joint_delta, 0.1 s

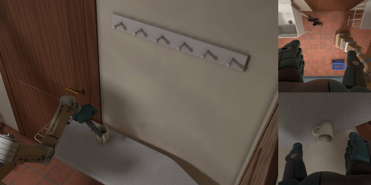R joints 32 -3 85 -25 -95 -49, 647 -239 1050, 39 -36 -85, 61 79 -5, 156, tips 0 -96 181, 43 93 184, 14 93 184, -14 93 184, -43 93 184. L joints -18 145 48 -34 108 -119, 376 615 1575, 0 0 -100, 0 -100 0, 156, tips 0 97 180, 43 -93 183, 14 -93 183, -14 -93 183, -43 -93 183. Torso joints 703. Camera -400 -1083 2481, 67 35 -66, 49 -87 5

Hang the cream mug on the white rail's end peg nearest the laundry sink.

R462463515419550546500t500500500i500500500m500500500r500500500l500500500 L500500500501500500500
